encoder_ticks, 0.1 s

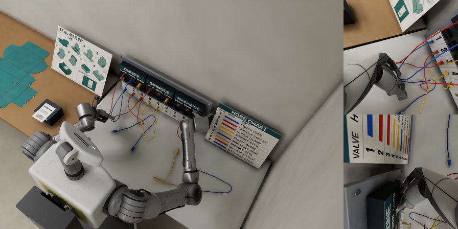R joints 38 28 -20 100 40 -88 158, 757 -182 202, 61 70 -38, -2 -47 -88, 3, tips 17 35 121, 19 61 122, 7 48 68, -11 46 60. L joints 4 28 -19 138 22 -98 140, 514 219 130, 47 -69 -55, -18 -69 70, 12, tips 16 -31 122, 18 -71 123, 7 -47 80, -11 -44 71. Torso joints 774. Base. Camera -202 -482 1715, 49 23 -84, 53 -84 8
2477,2370,1820,3188,2507,1046,3847,3,17,35,121,19,61,122,7,48,68,-11,46,60,2094,2370,1833,3619,2295,928,3637,12,16,-31,122,18,-71,123,7,-47,80,-11,-44,71,774,0,0,2048

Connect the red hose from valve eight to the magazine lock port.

2480,2368,1818,3183,2506,1048,3845,6,17,33,121,19,65,123,7,48,68,-11,46,60,2094,2370,1833,3619,2295,928,3637,12,16,-31,122,18,-71,124,7,-47,80,-11,-44,71,774,0,0,2048
